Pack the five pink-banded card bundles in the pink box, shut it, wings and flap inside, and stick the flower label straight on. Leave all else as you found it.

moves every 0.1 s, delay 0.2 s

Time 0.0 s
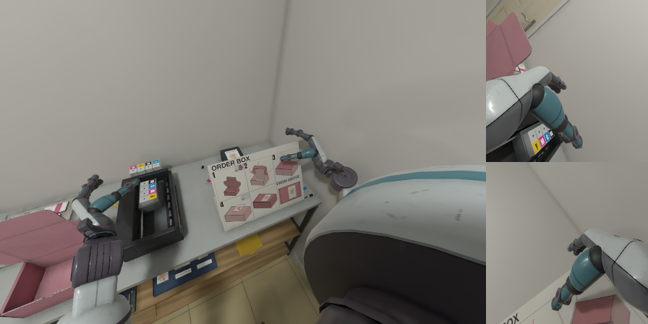C544 R544608392406512533526463589119t521486652i530630654m506630654e608646244 L390606337510504599599498490119t521513652i530370654m506370654e430660182 E462543

hold
E510500
E535501
E569502
E598504
E613504
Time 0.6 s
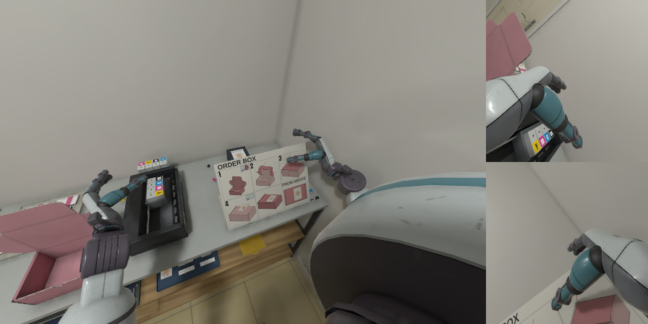C544 R551608390408512537530463588119t521486652i530630654m506630654e609646239 L395606342514504599599498486119t521513652i530370654m506370654e428660185 E465543

E608504
E585503
hold
hold
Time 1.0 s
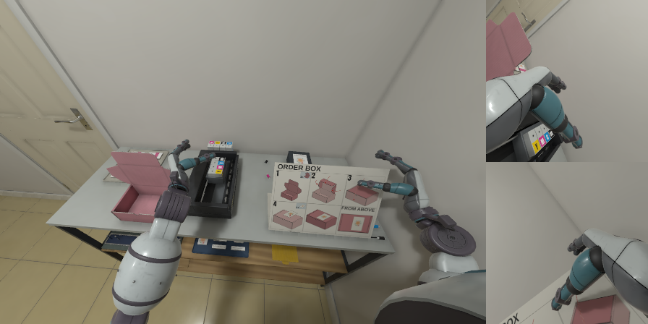C545 R620608346436512576568463563119t521486652i530630654m506630654e600646186 L460606377559504580581498441119t521513652i530370654m506370654e415660223 E493544

hold
hold
hold
hold
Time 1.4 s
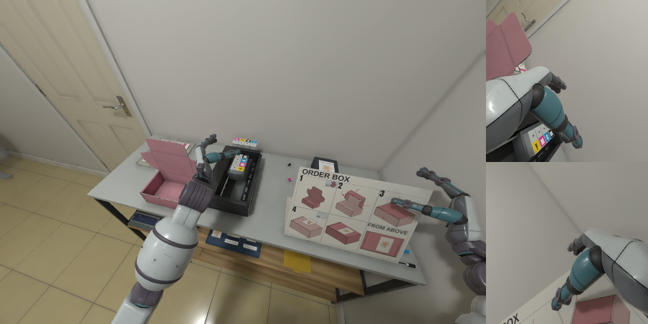C545 R633608330446512583575463554119t521486652i530630654m506630654e594646174 L478606381569504573573498431119t521513652i530370654m506370654e415660234 E500545

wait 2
Li498500500m500512500
Li495500500m500542491
Li493500499m501567464
Li494500499m502560445
Lm501532454
Lm500509474
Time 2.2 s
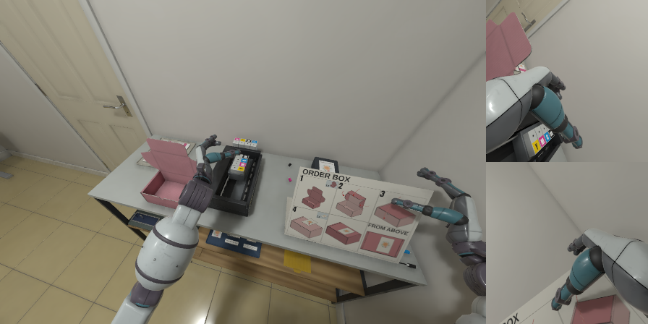C545 R633608330446512583575463554119t521486652i530630654m506630654e594646174 L478606381569504573573498431101t521514652i525371653m507413644e415660234 E500545

Lm501502489
hold
hold
hold
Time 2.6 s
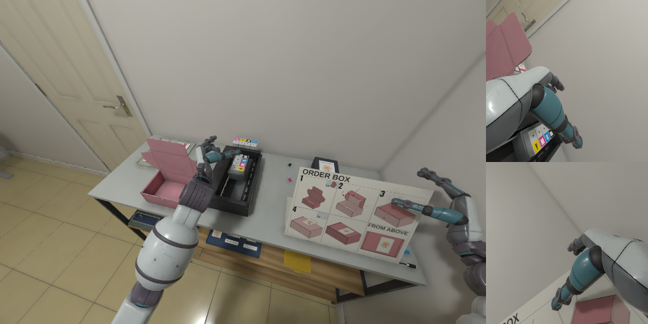C545 R633608330446512583575463554119t521486652i530630654m506630654e594646174 L478606381569504573573498431085t521514652i522371653m508445596e415660234 E500545

hold
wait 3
L494498498501502505500t500497501i499510502
L488497496501504510500t500494501i499513502
L483496494502506514500t500491501i500515501
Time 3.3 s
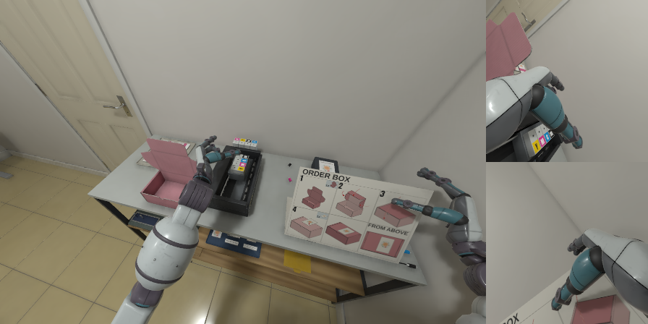C545 R633608330446512583575463554119t521486652i530630654m506630654e594646174 L478606381569504572572499431085t521514652i522371653m508446593e415660234 E500545

L480496493502507516500t500490500i500512500
L479495493502508517500t500490500i500511500e430464510
L480494493502508518500t500490500i500510500e431459510
L480494493502508518500t500489500i500511500e437455508
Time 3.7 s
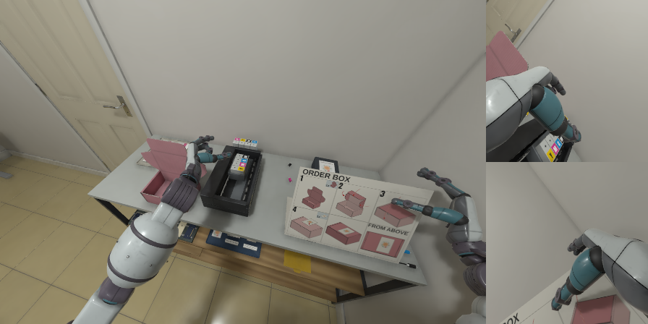C545 R633608330446512583575463554119t521486652i530630654m506630654e594646174 L471605378572518567565516425065t522503653i521389654m508446593e394652236 E500545

L481494493502508518500t500488500i500506500e441452507
L481494493502507517500t500488500i500505500e445449506
L480495493502507517500t499500500i500501500e449447505
L481494493502508518500t500494500i501510500m500500498
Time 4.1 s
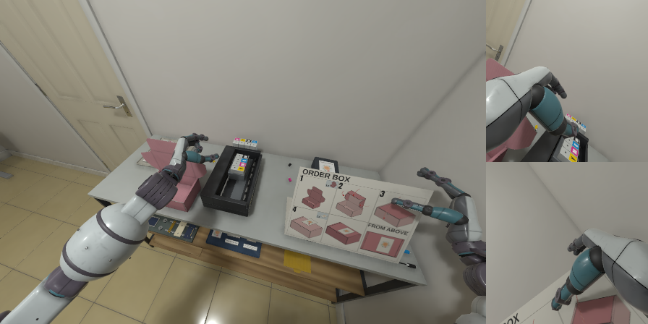C545 R633608330446512583575463554119t521486652i530630654m506630654e594646174 L463603375572535560549534420046t522490653i521400654m508446593e367634239 E500545

L481496493502508518500t500499500i500501500m500499500
L481494493502508517500t500495500
L482495492502508517500t500497500i500501500m500500501
L482494492502508517500t500497500i500499500
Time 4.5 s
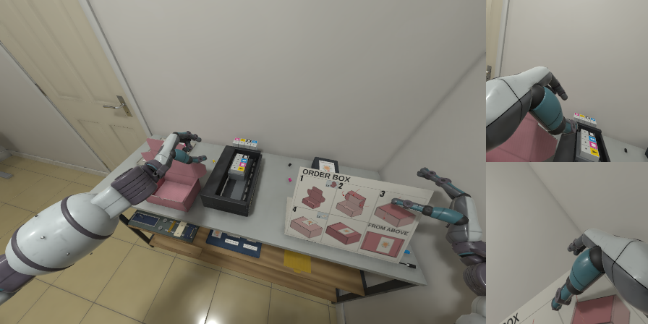C545 R633608330446512583575463554119t521486652i530630654m506630654e594646174 L454602371566552554530547417039t521485653i522405654m508446592e347611240 E500545

L482495492501507517500t500498500
L482494493502507518500
L482495493502508518500
L482495493502508517500
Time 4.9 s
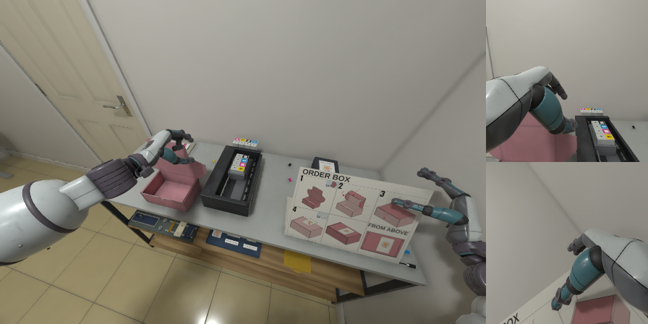C545 R633608330446512583575463554119t521486652i530630654m506630654e594646174 L446600367556567549507555417037t521482653i522404654m508446593e334587240 E500545

L481495492502507517500
L482496492501507517500
L483496492501508517500
L483499492502508518500
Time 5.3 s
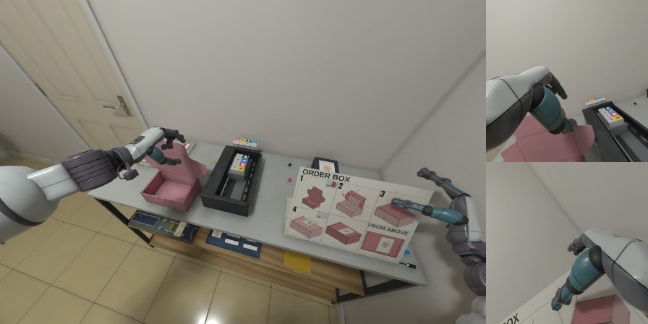C545 R633608330446512583575463554119t521486652i530630654m506630654e594646174 L437599364542578546483557419037t521482653i522403654m508446593e328567238 E500545

L482502492502507518500
L483506492501507517500
L483510491501507517500
L483517492502507517500
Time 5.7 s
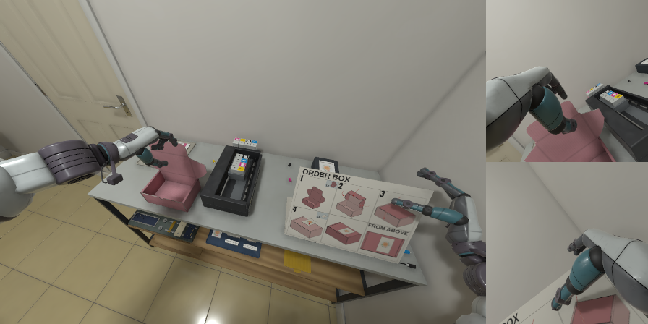C545 R633608330446512583575463554119t521486652i530630654m506630654e594646174 L429599361525586545460552424037t521482653i522403654m508446593e326555234 E500545

L483525492502508517500
L483535492502507517500
L484544492501506516500
L486550493501506515500
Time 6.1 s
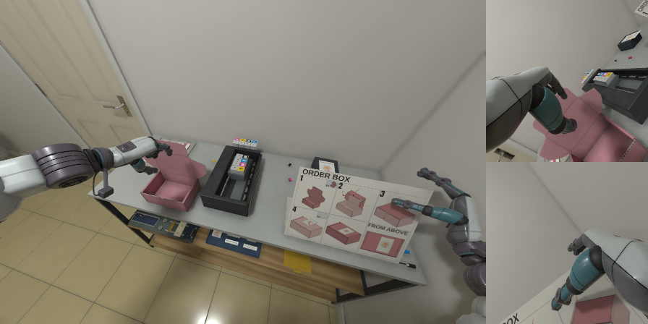C545 R633608330446512583575463554119t521486652i530630654m506630654e594646174 L421608357507588546440541431037t521482653i522403654m508446593e325550231 E500545

L488551494501505513500
L491544495501504510500
L493533496501503507500
L496517497500502504500
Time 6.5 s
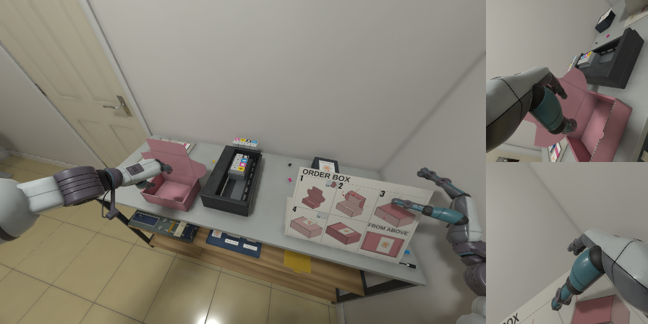C545 R633608330446513583575463554119t521486652i530630654m506630654e594646174 L414630354493587548427528437037t521482653i522403654m508446593e326554231 E500545

hold
L500500500
hold
hold
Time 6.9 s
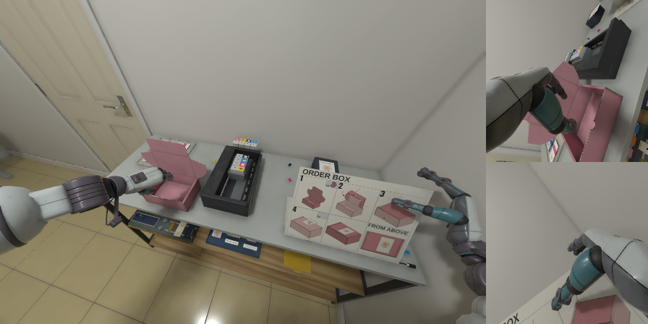C545 R633608330446512583575463554119t521486652i530630654m506630654e594646174 L413636353490587549424525439037t521482653i522403654m508446593e326556232 E500545

B500501500
B499503499
B499505497
B499508496
B498510496
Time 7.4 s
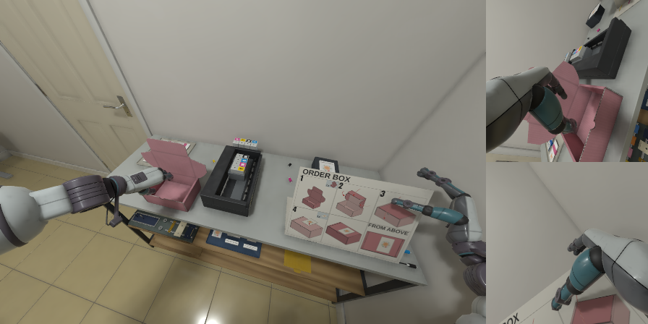C545 R633608330446512583575463554119t521486652i530630654m506630654e593646174 L413636353490587549425525439037t521482653i522403654m508446593e325557232 E500545

B497512496
B497514494
B497516493
B497518492
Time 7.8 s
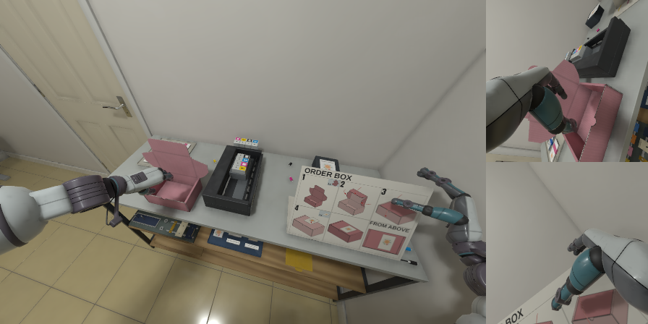C545 R633608330446512583575463554119t521486652i530630654m506630654e594646174 L413636353490587548425525439037t521482653i522403654m508446593e326557232 E500545

B497521492
B496523491
B495524490
B495525489
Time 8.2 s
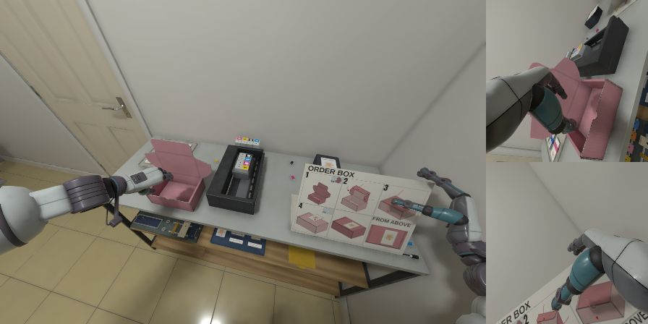C545 R633608330446512583575463554119t521486652i530630654m506630654e593646174 L413636353490587549425525439037t521482653i522403654m508446593e325557232 E500545

B495527489
B495529488
B494531487
B494532487
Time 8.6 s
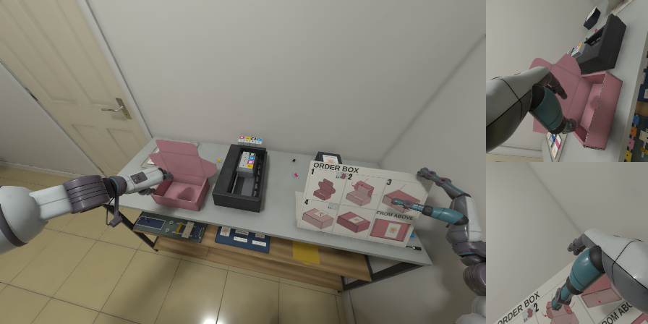C545 R633608330446512583575463554119t521486652i530630654m506630654e592646173 L413636354490587549425525439037t521482653i522403654m508446593e324557233 E500545

B494533486
B494535486
B494536485
B493537485
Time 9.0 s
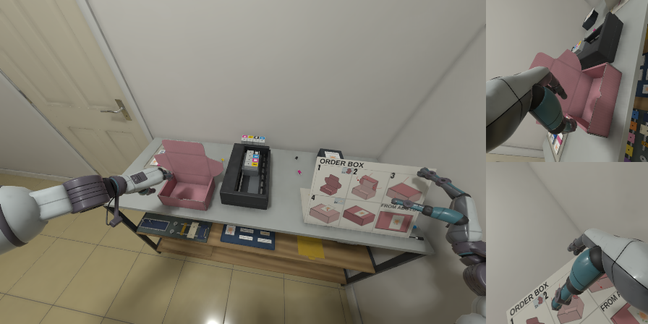C545 R633608330446512583575463554119t521486652i530630654m506630654e594646174 L413636353490587549425525439037t521482653i522403654m508446593e326557232 E500545

B493537484
B493538484
B493539484
B493540484
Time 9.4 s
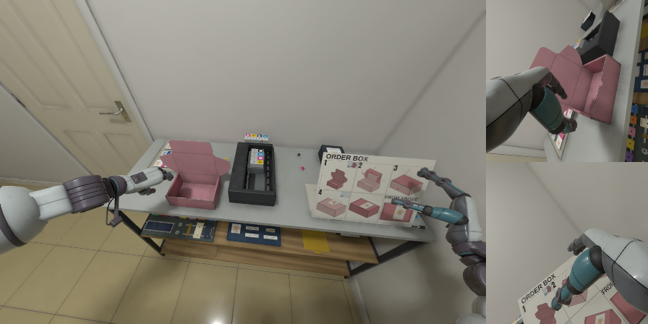C545 R633608330446512583575463554119t521486652i530630654m506630654e594646174 L413636353490587548425525439037t521482653i522403654m508446593e326557232 E500545

B493540483
B493540483
B493541483
B493541483
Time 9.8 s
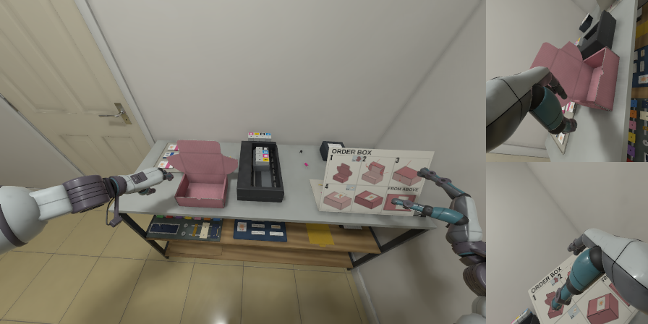C545 R633608330446512583575463554119t521486652i530630654m506630654e594646174 L413636353490587549425525439037t521482653i522403654m508446593e326557232 E500545

B493540483
B493540483
B492540484
B492540484
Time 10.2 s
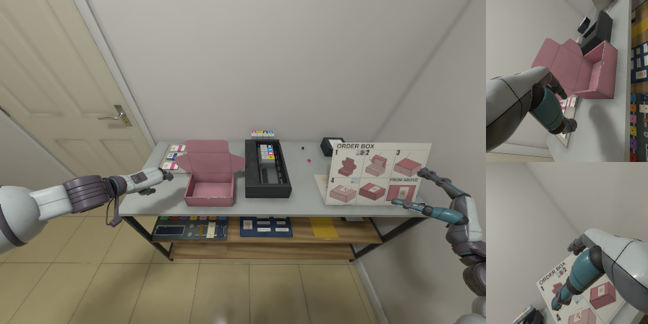C545 R633608330446512583575463554119t521486652i530630654m506630654e594646174 L413636353490587549425525439037t521482653i522403654m508446593e326557232 E500545

B493539484
B494538484
B493538484
B493537484
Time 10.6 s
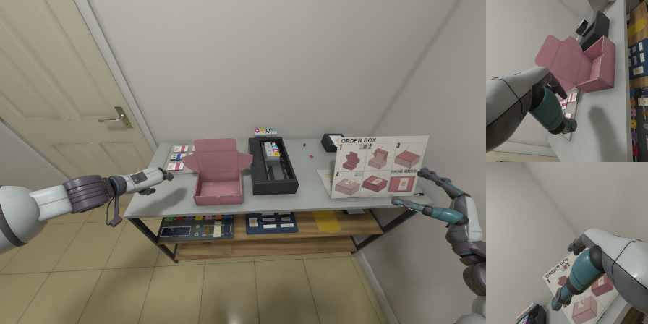C545 R633608330446512583575463554119t521486652i530630654m506630654e594646174 L413636354490587549425525439037t521482653i522403654m508446593e326557232 E500545

B494535485
B494534486
B494533487
B494532487
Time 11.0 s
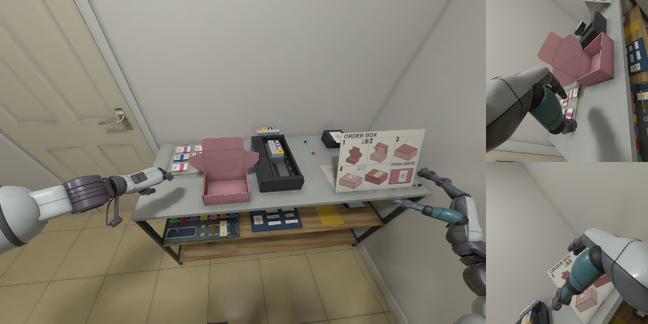C545 R633608330446512583575463554119t521486652i530630654m506630654e594646174 L413636353490587549425525439037t521482653i522403654m508446593e326557232 E500545

B494531487
B495529488
B495527489
B495525489
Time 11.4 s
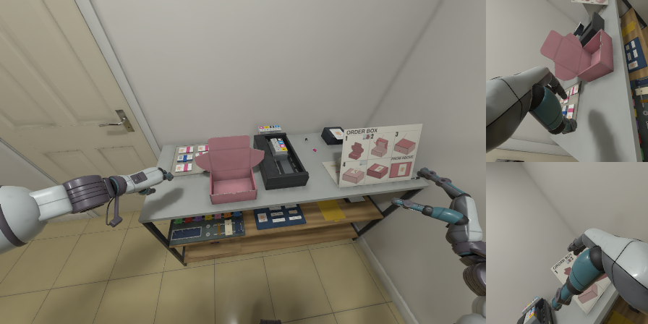C545 R633608330446512583575463554119t521486652i530630654m506630654e594646174 L413636353490587549425525439037t521482653i522403654m508446593e326557232 E500545

B496524490
B496522491
B496520492
B496518492
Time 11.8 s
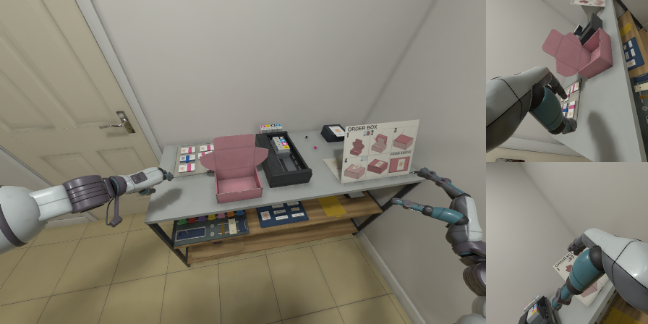C545 R633608330446512583575463554119t521486652i530630654m506630654e594646174 L413636353490587549425525439037t521482653i522403654m508446593e326557232 E500545

B497516493
B498514494
B498512495
B498510496
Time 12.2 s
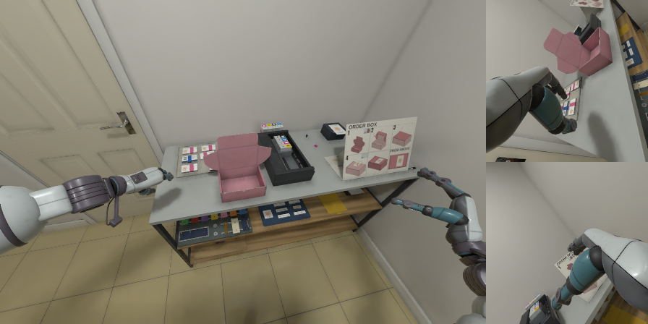C545 R633608330446512583575463554119t521486652i530630654m506630654e594646174 L413636353490587549425525439037t521482653i522403654m508446593e326557232 E500545

B498507497
B499505498
hold
hold
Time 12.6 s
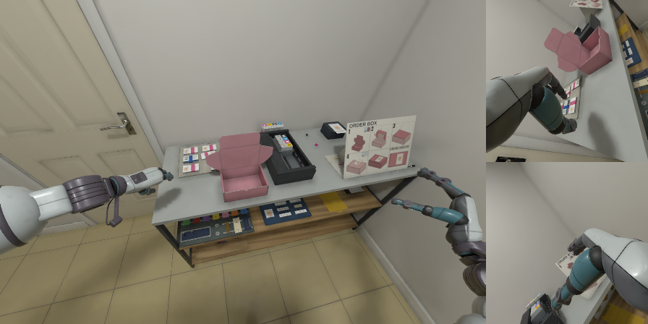C545 R633608330446512583575463554119t521486652i530630654m506630654e594646174 L413636353490587549425525439037t521482653i522403654m508446593e326557232 E500545

hold
hold
hold
hold
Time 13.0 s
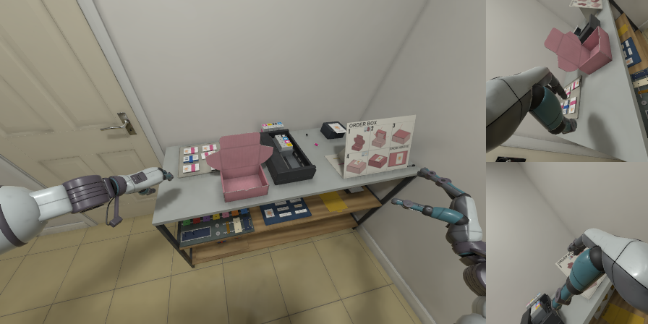C545 R633608330446512583575463554119t521486652i530630654m506630654e594646174 L413636353490587549425525439037t521482653i522403654m508446593e326557232 E500545

L500503514499502501500
L501507529497505502500
L502510542496507503500
L502510550496508503500
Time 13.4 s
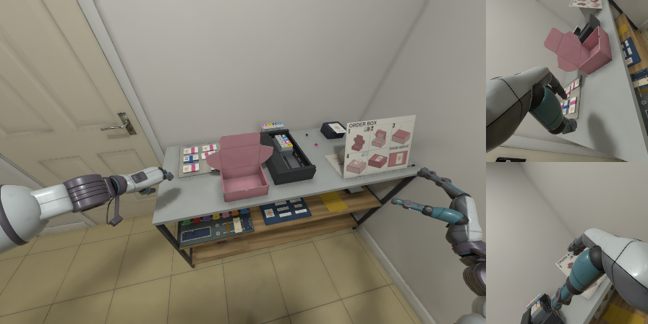C545 R633608330446512583575463554119t521486652i530630654m506630654e594646174 L413637356490587548424524440037t521482653i522403654m508446593e326558234 E500545

L503511552495509503500
L504510551495509503500
L504510550496509504500
L506511550496509504500e524520548
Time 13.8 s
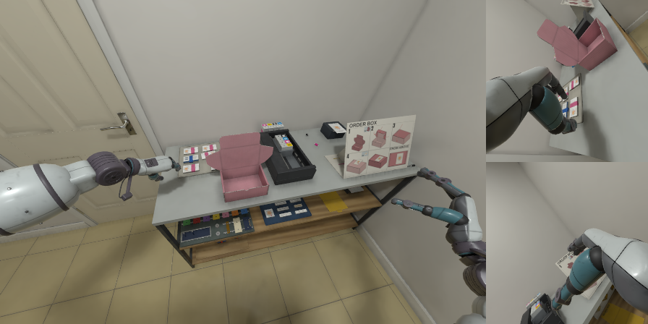C545 R633608330446513583575463554119t521486652i530630654m506630654e594646174 L414641375491590544416517448037t521482653i522403654m508446593e332571250 E500545

L513513548497509504500e527519548
L521514544498508504500e530519546
L530516537500507505500
L537516530502506505500
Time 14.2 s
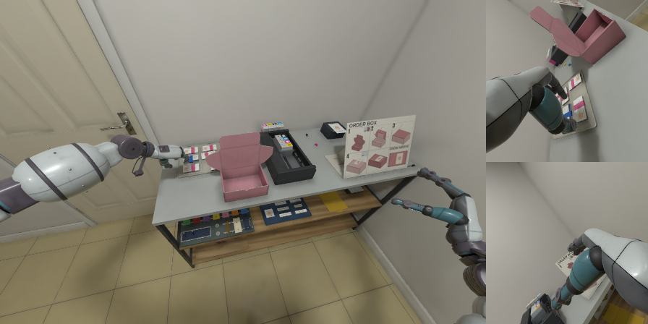C545 R633608330446512583575463554119t521486652i530630654m506630654e594646174 L417646397492592539409510460037t521482653i522403654m508446593e342580271 E500545

L543517522504505505500
L546517516505504504500
L547516514505504504500e527513525
L546516514505504504500
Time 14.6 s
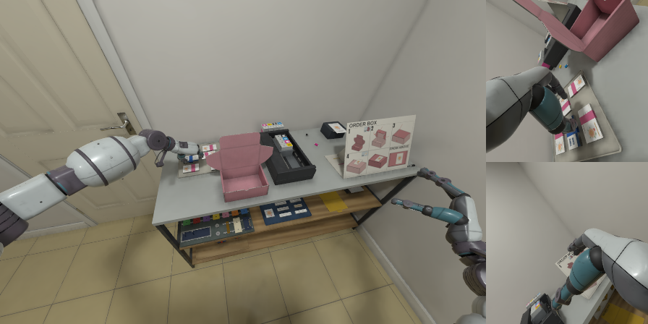C545 R633608330446513583575463554119t521486652i530630654m506630654e594646174 L432654411490591541405504469037t521482653i522403654m508446593e355589287 E500545

L539513512504503503500
L529511508503502503500
L515505504
L505501500501501500500
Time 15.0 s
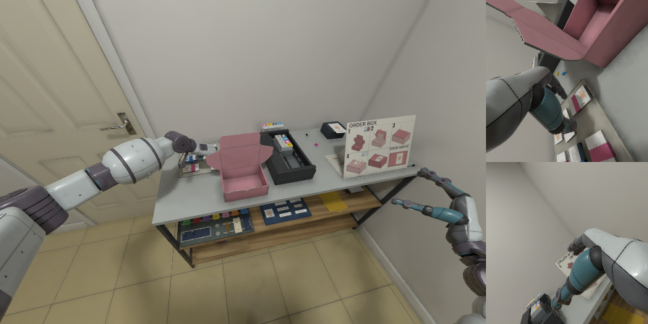C545 R633608330446512583575463554119t521486652i530630654m506630654e594645174 L451660418488588547403500475037t521482653i522403654m508446593e367594297 E500545

hold
hold
L504511501
L507520502
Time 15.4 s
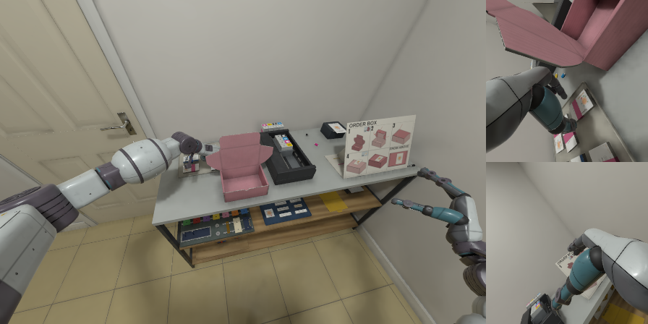C545 R633608330446512583575463554119t521486652i530630654m506630654e594646174 L455661419488587549403499476037t521482653i522403654m508446593e370595299 E500545

L506521501
L501512501
L498509499
L497508498
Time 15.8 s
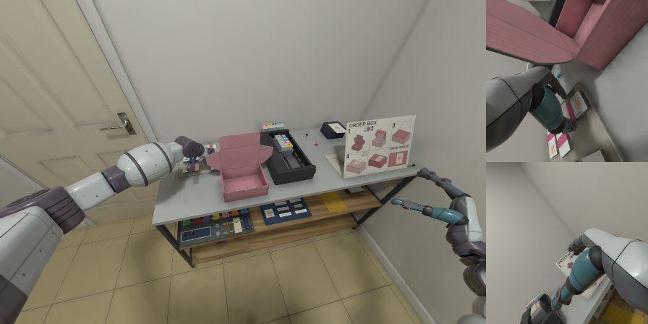C545 R633608330446513583575463554119t521486652i530630654m506630654e594645173 L457667419488587548403500476037t521482653i522403654m508446593e372598299 E500545

L497506499
L497505500
L498505500
hold
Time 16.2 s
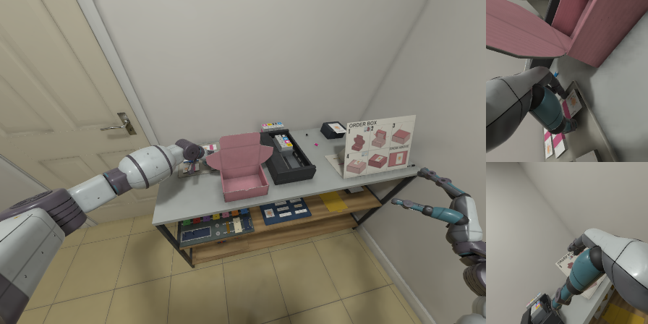C545 R633608330446512583575463554119t521486652i530630654m506630654e594646174 L457670419488586549403500476037t521482653i522403654m508446593e373600299 E500545

hold
L499503501499500501500t501499500i500502500
L499502501t501495500i501505500
hold
hold
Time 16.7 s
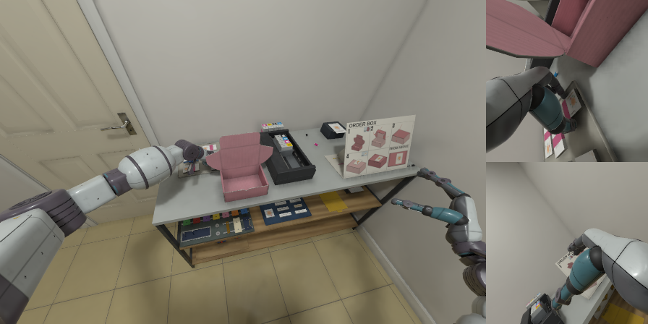C545 R633608330446512583575463554119t521486652i530630654m506630654e594646174 L456671419488586549403500476037t521481653i521402654m508446593e373600299 E500545

L498502500t500496500
hold
Lt500496500
hold
Lt501501500
Lt501500500i501502500
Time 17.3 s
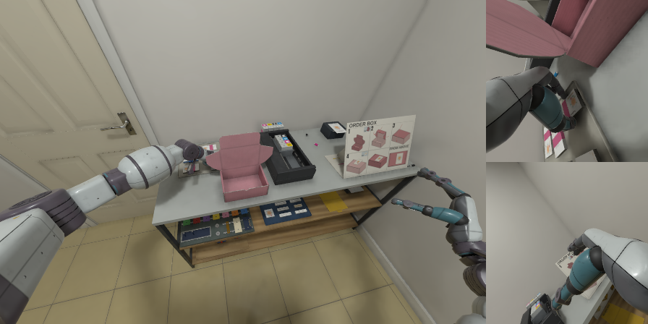C545 R633608330446512583575463554119t521486652i530630654m506630654e594646174 L456670419488587549403500476031t521476653i521403654m508446593e372600299 E500545

Lt501496500i501505500m500500498
L499500501t501494499i501506499m500501496
L498489500
L496476500499500500500i501507500m500500496e492486502
L485467497495500499500m500500496
L473468492491500498500t500497500i500503500m501500496
L463473489488500497500t500503501i500499500m500499506
